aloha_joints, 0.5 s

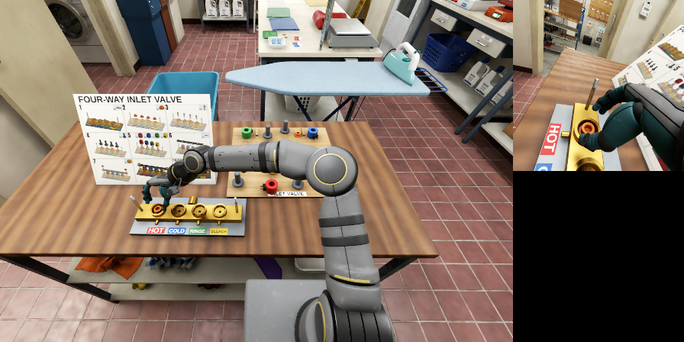R joints 4 58 69 90 -27 28 -1, 359 454 936, -37 27 -89, 44 89 9, 42, tips 13 13 104, 19 65 105, 6 70 105. Torso joints 511. Base. Camera 18 160 1480, 65 0 -76, 1 -100 0
[0.066, 1.006, 1.212, 1.577, -0.466, 0.483, -0.019, 0.52, 0.013, 0.013, 0.104, 0.019, 0.065, 0.105, 0.006, 0.070, 0.105, 0.511, 0.000, 0.000, 0.000]

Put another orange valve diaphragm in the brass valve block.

[0.604, 0.557, 1.331, 1.991, -0.371, 0.306, 0.202, 0.51, 0.013, 0.013, 0.105, 0.020, 0.066, 0.105, 0.006, 0.067, 0.105, 0.511, 0.000, 0.000, 0.000]
